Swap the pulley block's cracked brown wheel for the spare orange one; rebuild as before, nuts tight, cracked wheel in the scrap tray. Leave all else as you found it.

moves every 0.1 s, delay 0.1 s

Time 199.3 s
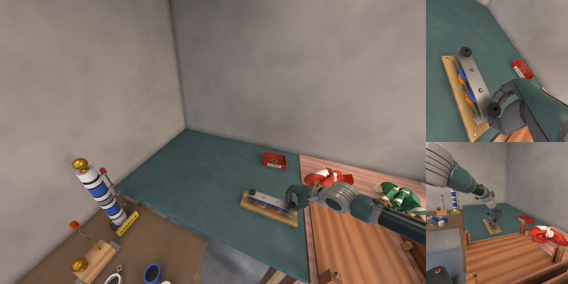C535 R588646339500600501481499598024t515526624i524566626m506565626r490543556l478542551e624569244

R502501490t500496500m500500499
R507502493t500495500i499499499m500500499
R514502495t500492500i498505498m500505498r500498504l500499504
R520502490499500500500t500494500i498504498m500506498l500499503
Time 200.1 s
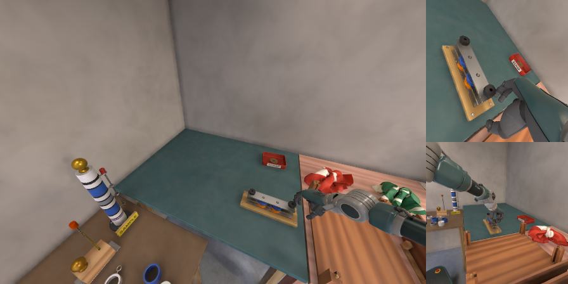C534 R596646331500600500481500598046t515517624i523581625m506577624r490541562l478540556e625564236

R467499489i501497500r500500502
R468500504i501499500m500500501
R472502516i501500501m501506502r500500502l500500501
R488503525i501501501m501508503
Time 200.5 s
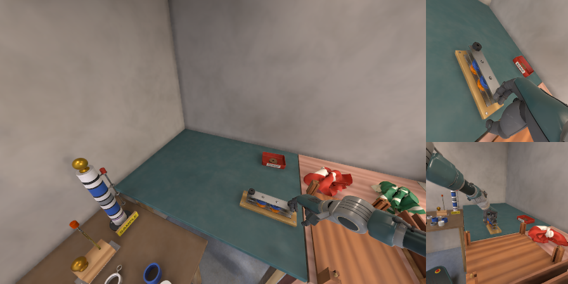C534 R587646327500600500481500598040t515517624i523575624m506570623r490541565l478540558e625564236

R506504527m500511503
R522502521m499508502l501499501
R532500510m499505501
R529498495m499500500
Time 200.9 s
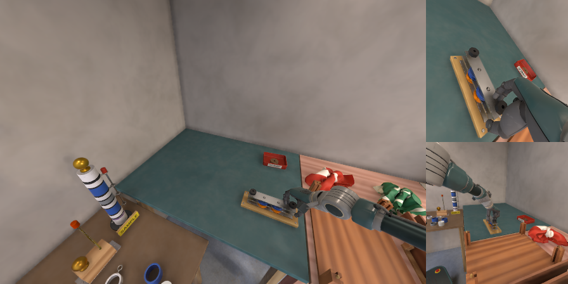C535 R588647336500600499481501598046t515517624i524576625m507580626r490541566l478540559e625568242

R522498484m500497499
R508499475i499495500m500496499
R492500472i499493500
R476500478i500494500
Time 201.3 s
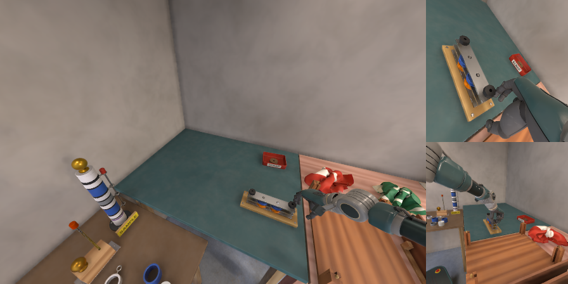C535 R597647331500600500481500598047t515517624i523580626m506578626r490541566l479539560e625565236

R467500489
R468500504i501500500
R471501516i501502500
R487503525m501510502
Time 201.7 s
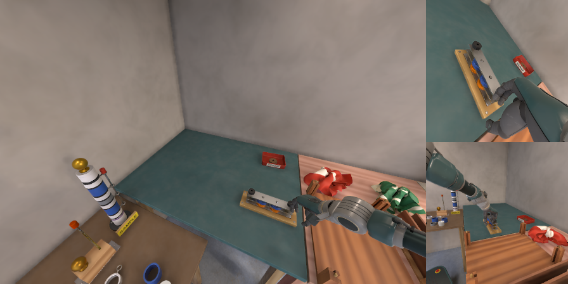C534 R587646327500600500482500598039t515517624i523574626m505568624r490541566l479539560e625564237

R505504528m501511502
R522502521m500509502
R532500510m499505501
R529499495m499500500
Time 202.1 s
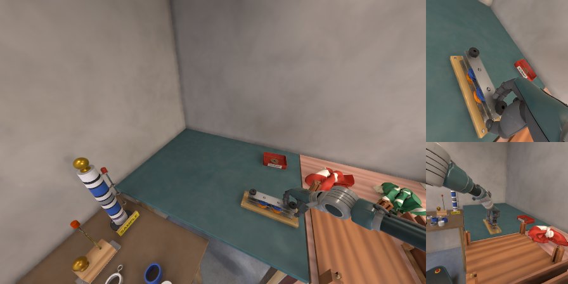C535 R587647336500600499481501598045t515518624i524576626m507580626r490541566l479539560e625568242

R523499486m499497499
R513499486i499495499m500496499
Ri499493499
hold
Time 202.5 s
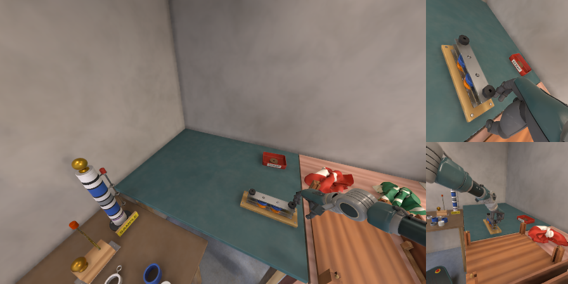C534 R597647333500600500481500598046t515517624i524578626m506578625r490541566l479539560e625565238

Ri500497500
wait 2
Ri501500500
R498500498i500501500
hold
Ri500501500
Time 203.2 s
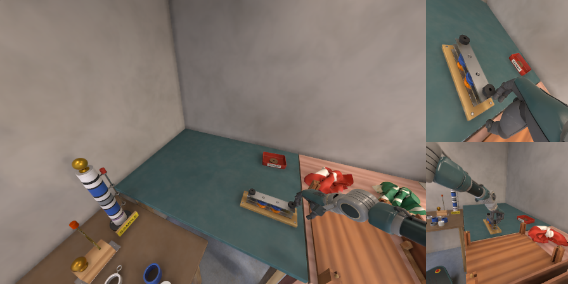C534 R597647333500600500481500598043t515517624i523574625m507577625r490541566l479539560e625565238

Ri501501500
hold
R495500493
R490499482i501501501
R481500477i502501501
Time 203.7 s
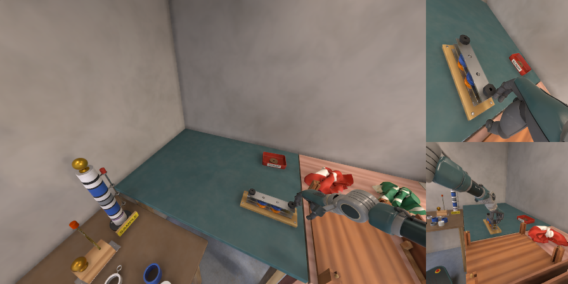C534 R597647332500600500481500598044t515517624i523576625m507577625r490541566l479539560e625565237

R469500482
R467500496
R468501510
R480503521i499500499m501508502
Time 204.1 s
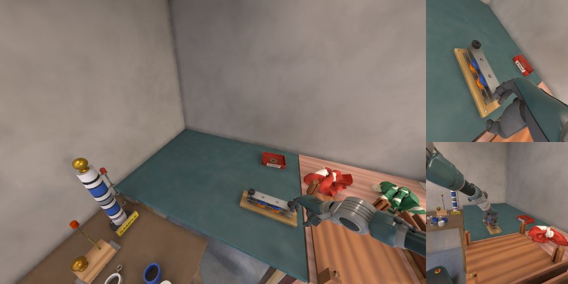C534 R588646327500600501482500598041t515517624i525577626m505570624r490541566l479539560e625564236

R497503527m501509502
R513502523m500507502
R524500513
R525499504
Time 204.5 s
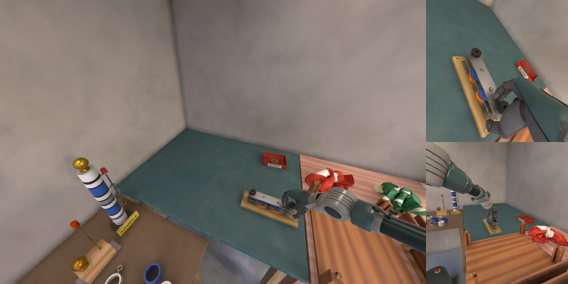C535 R585647335500600499481501598045t515517624i524577625m507579626r490541566l479539560e624569242

R521498499m499498499
R517499494i499497500m500497499
R513499488i499495500m500497499
R507500483i499494500m500498500
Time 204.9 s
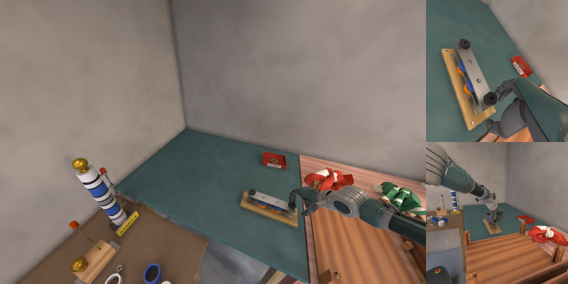C535 R594647336500600500481500598047t515517624i524581625m506578625r490541566l479539560e624567240

R501500480i500493500
R493499481i500494500
R487499485i501496500
R482500489i501499500
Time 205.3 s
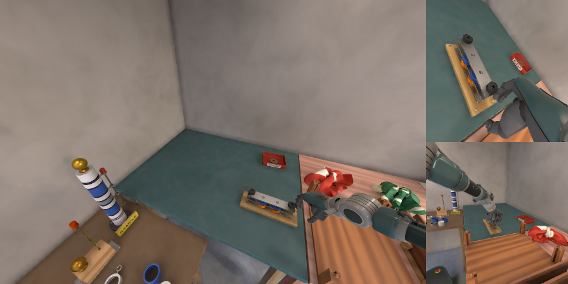C534 R596647329500600500481500598043t515517624i523574625m506577625r490541566l479539560e625564235

R480500493i501502500
R478500496i500504500
R476501500
R478502506m502507501
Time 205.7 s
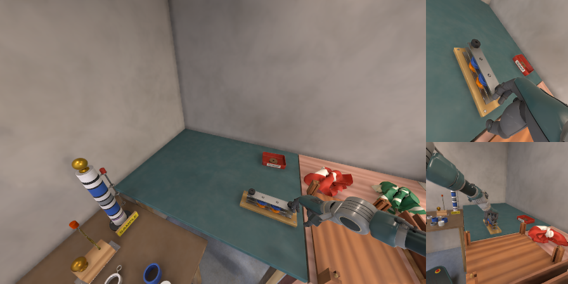C534 R589647326500600500482500598040t515517624i524574625m505571624r490541566l479539560e625563235

R484503512m501507501
R491503517m501508502
R499501518
R504499517e499503513
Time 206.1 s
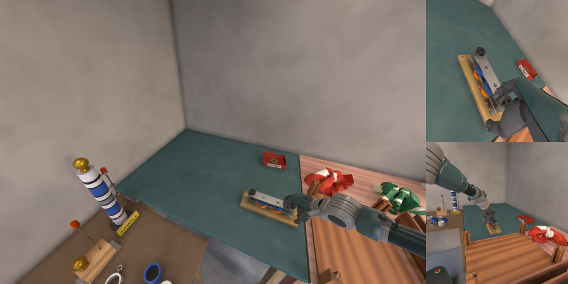C534 R583647330500600500481500598044t515517624i524576625m507577625r490541566l479539560e625567240

R509499517
R511499515500496500500m499500500
R509500509500488500500m499498499
R507498505501481500500m499497499
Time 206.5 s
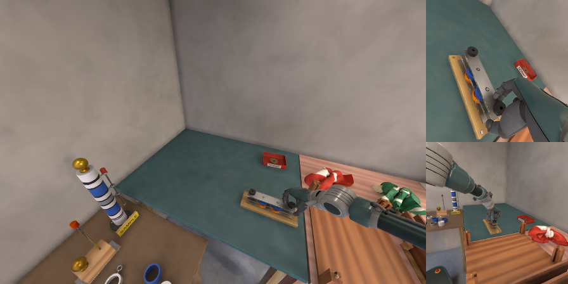C534 R586648337500600499479501598045t515517624i524576625m507580626r490541566l479539560e624569244

R503498502500475500500
R499499500500471500500m500498500
R498499500501469501500t500501500i500498500
R498499499501466501500t500505500i500495500m500495500
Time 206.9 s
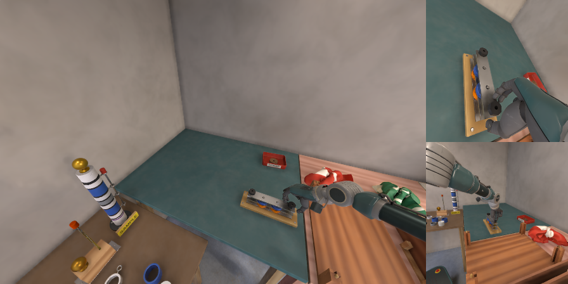C534 R588647339501600499448501585044t515517624i524576625m506577625r490541566l479539560e623570247

R498498499501463501500i500495500m500495500
R498499499501472500500i500495500m500495500
R498500499500487500500t500504500i500495500m500495500
Rt500504500i500495500m500495500
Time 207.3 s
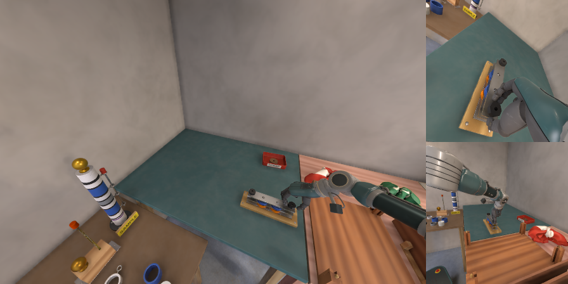C535 R588647339500600500415500553035t515522624i524571625m506572625r490541566l479539560e621573252

Rt500504500i500495500m500495500
R500499499t500504500i500495500m500495500
Rt500504500i500495500m500495500
Rt500501500i500499500m500499500
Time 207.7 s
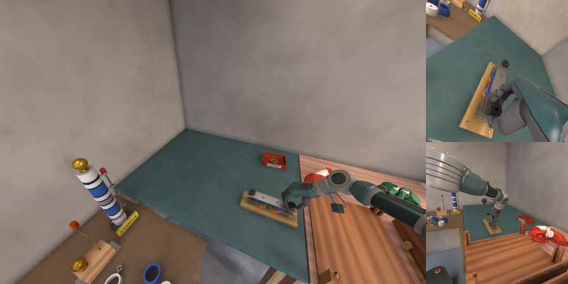C534 R588648339500600500414500551025t515526625i524565626m506567626r490541566l479539560e621573253

Rt501513497i499494498m500493497r500500499l500500499
Rt502528490i498487495m499486494r500500497l500500498
Rt505541481i497480492m499480490l501500497
Rt504539481m499480490r500500497
Rt504539482i497479492m499478490r499500497l501501497
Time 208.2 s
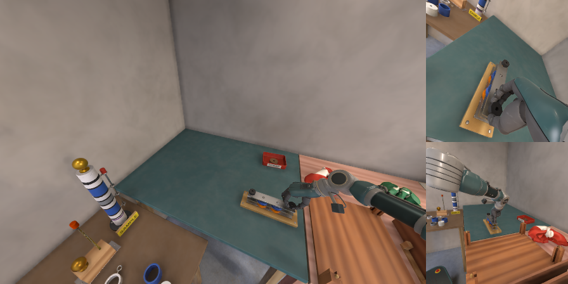C534 R588648339500600499414500551020t516529624i524563625m506566625r491541563l479539557e621573253

R499499500500501500500
R499499500500510500500r500500497l500500498
R499499499500521499500t504539481i496480492r500501497l500500498
R500499499501528499500
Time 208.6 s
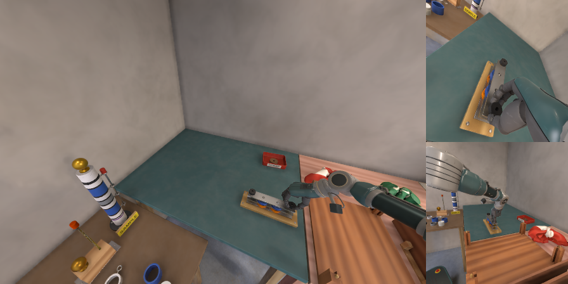C534 R588648339500600499419500559019t516529624i525562625m504565625r490541560l479540555e622573252

R500499499501529499500m501479490r500501497l500501498
R500499500500530499500
R500499500500530500500
R500500499500530500500t504539481r500501498l500501499
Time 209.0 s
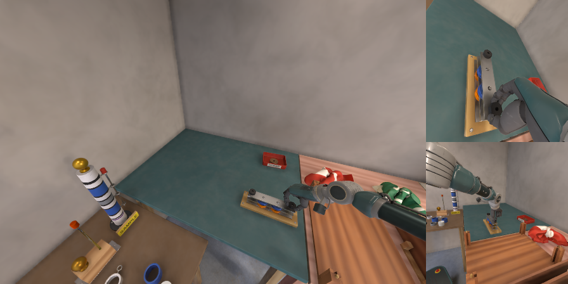C534 R588648339500600499450501587020t515529624i524562625m507565626r490542557l479540552e623570247

R500500499500529499500
R501500499500530499500
R501499499500530499500
R502499499500530499500
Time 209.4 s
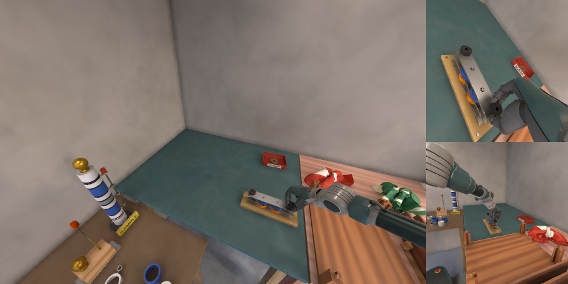C534 R588648339499600500490500599020t513529624i524562625m508566626r490542556l478541551e624569245

R502499499500530499500
R502499499500530499500t509539482m497477489r499501500e497505512
R503499498499530499500
R503499498499531498500t512539481m498476488
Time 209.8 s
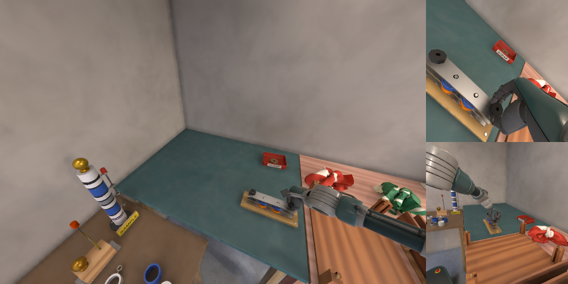C534 R587648339499600501530500595019t510529624i524561625m506567626r490543556l478541551e623571248

R503499497499530498500
R503499497499524499500
R503499497499517499500
R503499496499513499500
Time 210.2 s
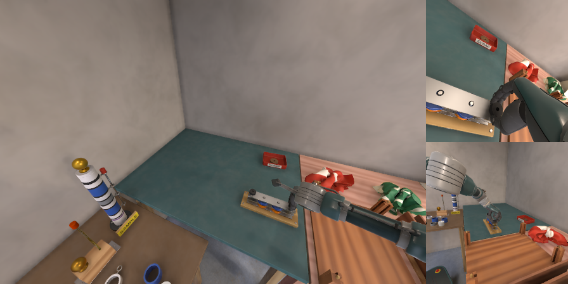C535 R588648339499600501562500579019t509529624i524560625m508567626r490543556l478541551e621575254

R503499496499512499500t515539481i496483493m497475488
R503499496499512499500
R504499496498511499500t516539481
R503499496498511499500i496481492m505479490e497500509
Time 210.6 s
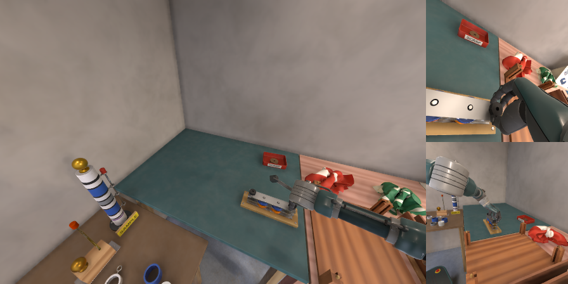C535 R588648339499600501573500569017t510530624i525561625m499564625r490543556l478541551e620577257

R503499497499512499500
R499499499500497500500t516539480i495480491m505480490
hold
hold
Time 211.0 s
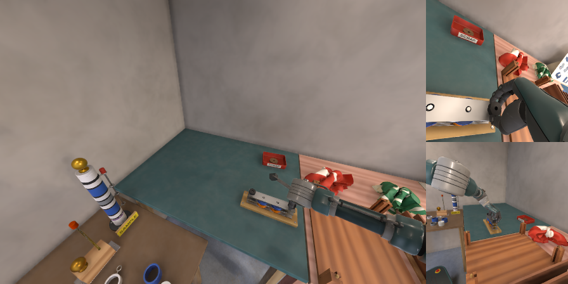C534 R588647339499600501574500567019t513529624i527563625m506564625r490543556l478541551e619577259

Rt512539481i493476490
hold
Rt508525491i496485495m500487495
Rt502505499i500497499m500498499
R498498500t501499500i501500500m500501500
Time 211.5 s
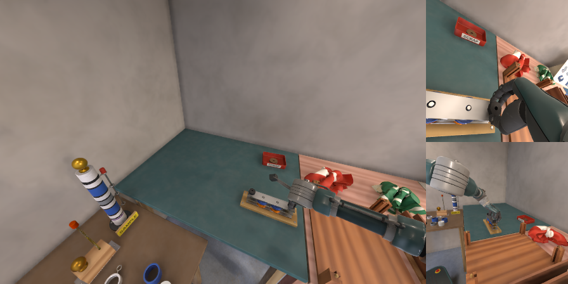C534 R588647339500600501574500568020t513529624i526563626m505564625r490543556l478541551e619577259

Rt501499500i500502500m501502500
Rt501499500i500502500m501502500
Rt501499500i500503500m501502500
R498494499t502494500i499507500m500506500r500499502l500499502
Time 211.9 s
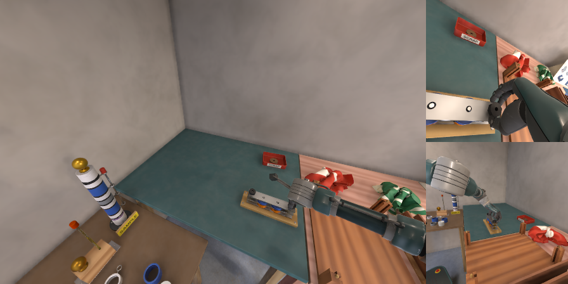C534 R588647339500600501574500567026t513526624i527565626m505568626r490543556l478541551e619576259

R498483499t502489500i498510500m501511499r500497504l501497503
R496470499t502492500m501510499r500498507l501498505
R489460500500498500500t501497500i498505500m501503500
R480461501500497500500i499501500m500498500r500500504l501500503
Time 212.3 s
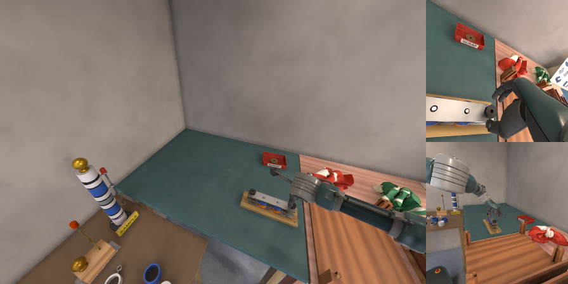C534 R586638340499600501574500567044t515517624i525575626m506579625r490540561l479539555e619575258

R470472502499496499500l500500502
R466484503499497499500r500500502l500500502
R470493503499498499500r500500502
R478496501500498500500l500500502
